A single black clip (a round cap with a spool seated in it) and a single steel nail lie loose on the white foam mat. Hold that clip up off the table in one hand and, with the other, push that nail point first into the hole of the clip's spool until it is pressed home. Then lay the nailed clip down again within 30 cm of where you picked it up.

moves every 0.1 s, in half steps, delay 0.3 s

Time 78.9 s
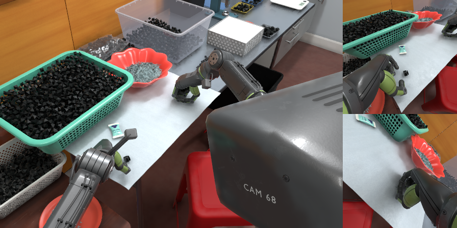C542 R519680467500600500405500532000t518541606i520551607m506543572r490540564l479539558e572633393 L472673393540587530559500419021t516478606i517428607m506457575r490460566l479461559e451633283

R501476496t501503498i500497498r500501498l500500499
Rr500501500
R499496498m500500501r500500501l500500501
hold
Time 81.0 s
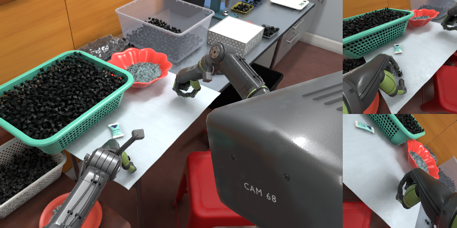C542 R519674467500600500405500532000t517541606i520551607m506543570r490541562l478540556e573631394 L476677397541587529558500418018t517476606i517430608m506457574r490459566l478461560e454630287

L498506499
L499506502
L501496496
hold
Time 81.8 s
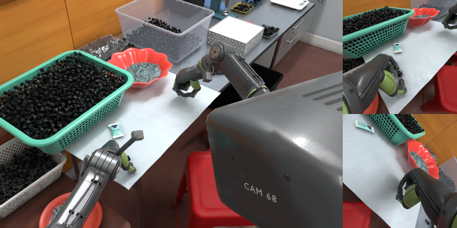C542 R519674467500600500405500532000t517541606i520551607m506543570r490541562l478540556e573631394 L476679397541587529558500418019t517477606i517430608m506457574r490459566l478461560e455631287

L501496498
L501494498t500495500i500505500
hold
Li500505500
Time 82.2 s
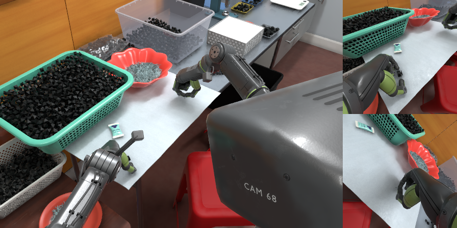C542 R519674467500600500405500532000t517541606i520551607m506543570r490541562l478540556e573631394 L476678397541587529558500418019t517477606i517430608m506457574r490459566l478461560e455631287

Li500505500
Lt500499500i500505500
Lt501498500i501505500
Lt501497500i501505500
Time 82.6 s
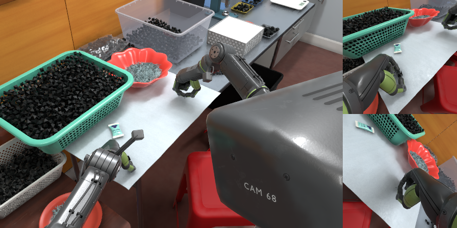C542 R519674467500600500405500532000t517541606i520551607m506543570r490541562l478540556e573631394 L476678397541587529558500418011t517472606i518435608m506457574r490459566l478461560e455631287

Lt500496500i500505500
Lt500499499i500502499r500500499
Lt500494497i501506496m500500497r500500497l501500498
Lt501490494i502510493
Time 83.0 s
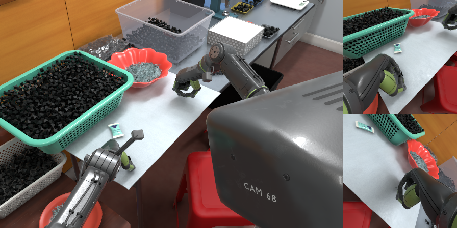C542 R519674467500600500405500532000t517541606i520551607m506543570r490541562l478540556e573631394 L476678397541587529558500418007t518470607i518440609m506457574r490459566l478461560e455631287

Lt501489495m500500497r500500497l501500497
Lt501489495i502512494m500500497r500500497
Lm500500497r500500497l501500497
Lm500500497r500500497
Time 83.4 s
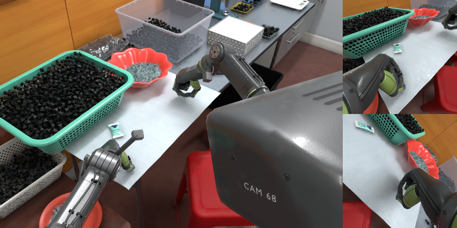C542 R519674467500600500405500532000t517541606i520551607m506543570r490541562l478540556e573631394 L476678397541587529558500418005t518468606i518441607m506457571r490460563l479461557e455631287

Lm500500497r500500497l500500498
Lm500500497l500500498
Lm500500497r500499497l500499498
hold
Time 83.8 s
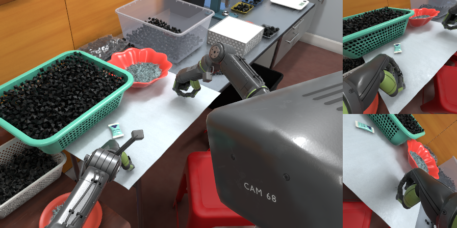C542 R519674467500600500405500532000t517541606i520551607m506543570r490541562l478540556e573631394 L476678397541587529558500418004t518467606i518440608m506457567r490460560l479461554e455631287

Lt501488494i503514493m500499498l500499499
Lt502483491i504518489r499499499l500499499
L501496498t502482490i504519488m500499499
L501492498t503481490i503520488m500499499r499499499l500499499
L501484498i504520488r500498499
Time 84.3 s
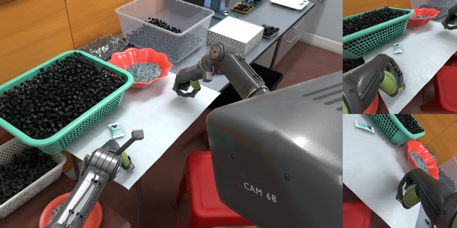C542 R519674467500600500405500532000t517541606i520551607m506543570r490541562l478540556e573631394 L476678397541587529558500418004t517467606i520441608m506456564r490459557l479460552e455631287

L499474498e493480504
L499468498e486466504
L499476498
hold
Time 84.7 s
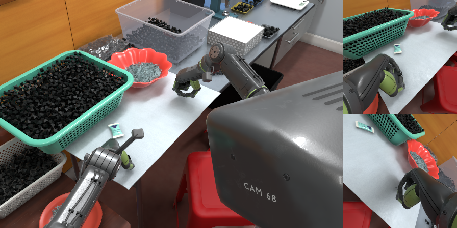C542 R519674467500600500405500532000t517541606i520551607m506543570r490541562l478540556e573631394 L476676397541587529558500418005t517467606i518441608m506455563r490457556l478458551e454629287

hold
R493488488503498503500 L499490498501498496500
R485480479508494507500 L499484498501496490500
R475468465514490510500 L495476496501492482500
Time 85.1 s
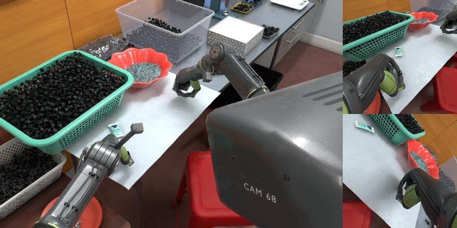C542 R519674467500600500405500532000t517541606i520551607m506543570r490541562l478540556e573631394 L476673397541587529558500418005t517467606i518441608m506455563r490457556l478458551e452626288

R464458454518488516500 L493468496501490475500e489486497
R459450444521484519500 L493462496500488471500e485476495
R455448441523482521500 L490462497501486469500e485476495
R453450440523482521500 L490464497502486467500e485480495
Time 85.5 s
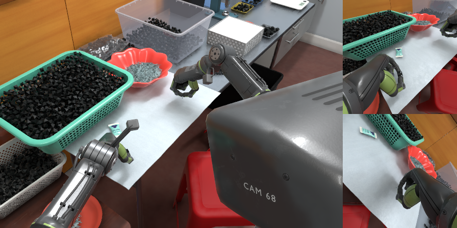C542 R514669462494599508404492527000t517541606i520551607m506543570r490541562l478540556e580636390 L475669397548582531561494421005t517467606i518441608m506455563r490457556l478458551e450624286

R453452440523482521500 L490464497500488466500e488490490
R453454440523482521500 L492466498500488466500e492494493
R453454442523482520500 L493468496502486467500e488488492
R453458442523482520500 L491472495501486469500
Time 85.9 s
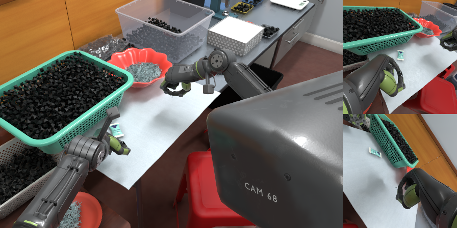C542 R504659450476594523404473511000t517541606i520551607m506543570r490541562l478540556e587641385 L474661397563568537565479427005t517467606i518441608m506455563r490457556l478458551e447620284

R455458442523482521500 L493474496501486469500
R455462442523482521500 L494476498502486467500
R455464442523482521500 L494478498502488467500
R455466442523484521500 L493480496500488466500
